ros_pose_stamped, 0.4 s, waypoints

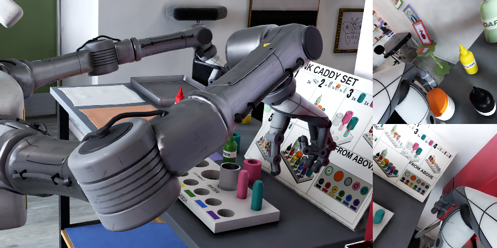R 528 -429 173, 0 0 -100, 100 -9 0, 62, tips 12 12 134, 26 90 135, 7 89 135, -11 43 71. L 870 393 53, 0 0 -100, -94 34 0, 72, tips 11 -7 134, 26 -95 135, 6 -96 135, -11 -44 71. Base. Camera -56 -1136 525, 44 85 -31, 90 -44 6
right_pose: {position: {x: 0.5279, y: -0.4285, z: 0.1734}, orientation: {x: -0.737, y: -0.676, z: -0.001, w: 0.000}}
right_gripper: {position: 0.0617}
right_thumb: {thumb_x: 0.0122, thumb_y: 0.0116, thumb_z: 0.1342}
right_index: {index_x: 0.0258, index_y: 0.0897, index_z: 0.1354}
right_middle: {middle_x: 0.0066, middle_y: 0.0893, middle_z: 0.1351}
right_ring: {ring_x: -0.0108, ring_y: 0.0432, ring_z: 0.0715}
left_pose: {position: {x: 0.8703, y: 0.3926, z: 0.0526}, orientation: {x: -0.573, y: 0.820, z: 0.000, w: 0.000}}
left_gripper: {position: 0.0724}
left_thumb: {thumb_x: 0.0114, thumb_y: -0.0068, thumb_z: 0.1338}
left_index: {index_x: 0.0256, index_y: -0.0951, index_z: 0.1351}
left_middle: {middle_x: 0.0064, middle_y: -0.0955, middle_z: 0.1352}
left_ring: {ring_x: -0.0108, ring_y: -0.0435, ring_z: 0.0714}
base: {forward: 0.0000, left: 0.0000, turn_left: 0.000}

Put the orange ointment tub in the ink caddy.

right_pose: {position: {x: 0.5279, y: -0.4284, z: 0.1734}, orientation: {x: -0.737, y: -0.676, z: -0.001, w: 0.000}}
right_thumb: {thumb_x: 0.0125, thumb_y: 0.0122, thumb_z: 0.1343}
right_index: {index_x: 0.0258, index_y: 0.0891, index_z: 0.1354}
right_middle: {middle_x: 0.0066, middle_y: 0.0892, middle_z: 0.1351}
right_ring: {ring_x: -0.0108, ring_y: 0.0432, ring_z: 0.0716}
left_pose: {position: {x: 0.8765, y: 0.3930, z: 0.0473}, orientation: {x: -0.573, y: 0.820, z: 0.000, w: 0.000}}
left_gripper: {position: 0.0728}
left_thumb: {thumb_x: 0.0112, thumb_y: -0.0065, thumb_z: 0.1337}
left_index: {index_x: 0.0256, index_y: -0.0953, index_z: 0.1351}
left_middle: {middle_x: 0.0064, middle_y: -0.0957, middle_z: 0.1353}
left_ring: {ring_x: -0.0108, ring_y: -0.0431, ring_z: 0.0715}
